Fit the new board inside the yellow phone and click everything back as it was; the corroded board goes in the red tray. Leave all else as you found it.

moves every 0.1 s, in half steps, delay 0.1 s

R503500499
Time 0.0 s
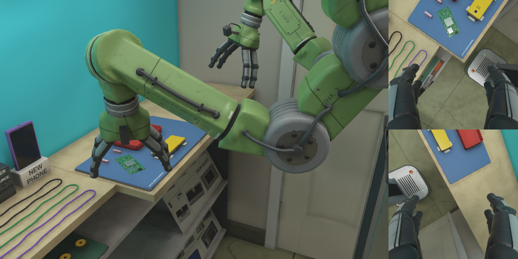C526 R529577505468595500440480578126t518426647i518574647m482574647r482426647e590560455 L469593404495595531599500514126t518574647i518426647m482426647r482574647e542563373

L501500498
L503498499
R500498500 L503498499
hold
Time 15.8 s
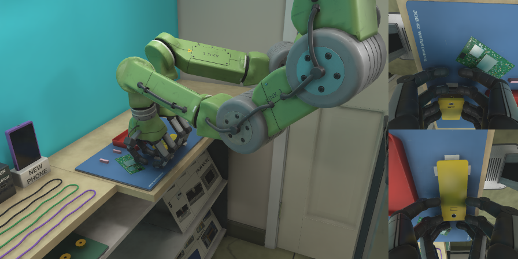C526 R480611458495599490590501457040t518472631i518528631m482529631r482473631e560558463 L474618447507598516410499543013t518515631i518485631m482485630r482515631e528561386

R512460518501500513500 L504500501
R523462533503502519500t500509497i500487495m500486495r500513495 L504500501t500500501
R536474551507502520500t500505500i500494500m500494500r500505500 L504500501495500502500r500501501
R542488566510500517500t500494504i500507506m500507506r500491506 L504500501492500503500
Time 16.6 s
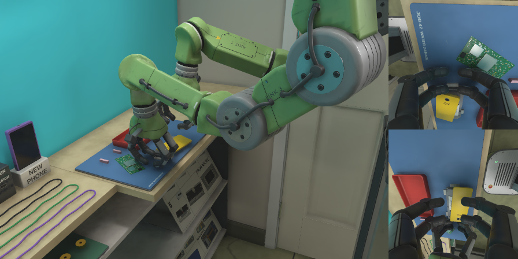C526 R488604472479598497589518457028t518478630i518522630m482521631r482478631e575560463 L474618447506599512410500543014t518515632i518485632m482484631r482516631e527561387

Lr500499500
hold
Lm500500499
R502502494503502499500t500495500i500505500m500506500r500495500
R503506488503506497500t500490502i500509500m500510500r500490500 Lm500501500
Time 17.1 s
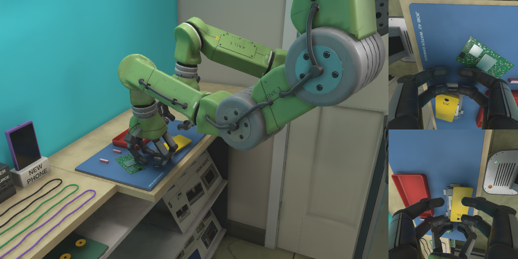C526 R488604471479598497589518457029t518478630i518522630m482522631r482478631e575560463 L474618447506599512410500543013t518515631i518485631m482484631r482515631e527561387

R502510484506508496500t500491501 L502500501497500501500m500501500
R502512484507510494500t500496500i500505500r500495500 L503500499495500502500
R502512484507510494500t500499499
R503512482505508493500 L501500496
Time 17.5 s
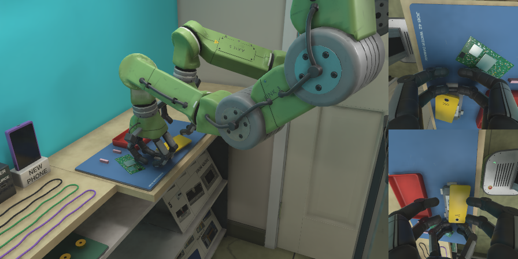C526 R488606468483598504586517452046t518468631i518531631m482531631r482469631e574560462 L474618447505599510410500543013t518515631i518485631m482485631r482515631e527561387

R503512482505508493500 L500500496
R502512484506508496500 L500500496
R501508487505506498500 L500498496
L500496494502500501500
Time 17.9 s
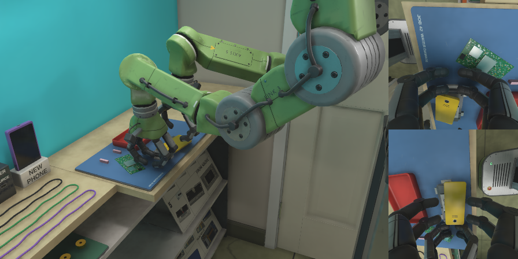C526 R488609465487599508584515448047t518468631i518531631m482531631r482469631e572560461 L474618446505599510410500543013t518515631i518485631m482485631r482515631e527561387

L498494488504500500500
L496492483505500498500
L491492479506500496500
L490494477508500497500
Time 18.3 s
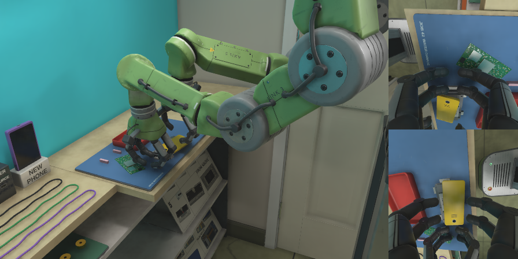C526 R488609465487599508584515448047t518468631i518531631m482531631r482469631e572560461 L473617443506599513410500543013t518515631i518485631m482485631r482515631e528561385

L493496480
L497498490503500499500
hold
hold
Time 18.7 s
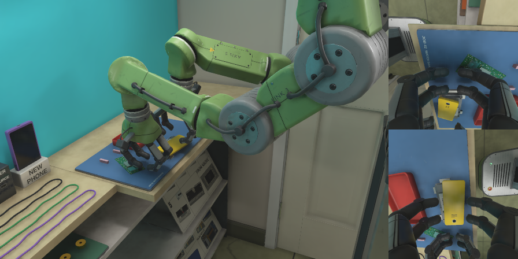C526 R488609465487599508584515448047t518468631i518531631m482531631r482469631e572560461 L471617440508598517410500543013t518515631i518485631m482485631r482515631e528561384

R503502499
R500510496497500503500
R498520495493500506500
R498522495493500506500
